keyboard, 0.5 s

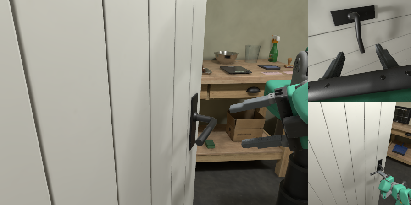R 179 212 426, -83 38 42, 38 92 -10, 72. Camera 1265, 0 35 94, 100 1 0

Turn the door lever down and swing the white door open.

> d14 r6 s7
